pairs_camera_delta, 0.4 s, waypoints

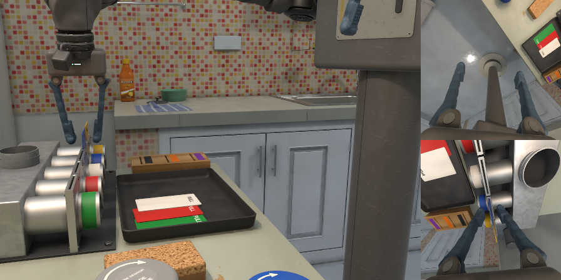R -245 -11 745, -3 94 34, -97 5 -23, 30. L 241 -143 474, 1 98 22, -79 -13 59, 124. Camera 1063, 0 -98 -22

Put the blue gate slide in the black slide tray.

R: position x=+0 y=+1 z=+0 rotation rx=+0.0 ry=+0.0 rz=-0.1 grip=-30 | L: position x=+0 y=+0 z=+0
